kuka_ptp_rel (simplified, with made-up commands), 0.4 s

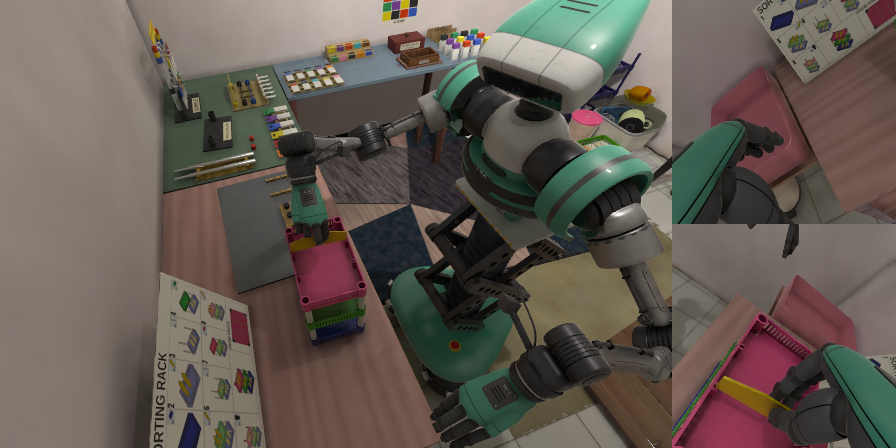R joints 69 15 -36 78 73 -94 -38, 551 -15 274, 1 2 -100, 12 99 2, 0, tips 16 40 125, 24 53 126, 7 53 125, -11 43 56, -22 42 51. L joints -5 57 34 123 62 -85 12, 426 418 236, 0 -1 -100, -100 1 0, 96, tips 15 12 123, 21 -106 124, 4 -106 125, -13 -107 122, -28 -104 102. Torso joints 247. Base. Camera 668 486 907, -20 -62 -76, -94 35 -4

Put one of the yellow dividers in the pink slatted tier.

R: PTP_REL {A1 -0.91, A2 0.06, A3 -0.29, A4 0.28, A5 -0.37, A6 0.72, A7 -0.28}
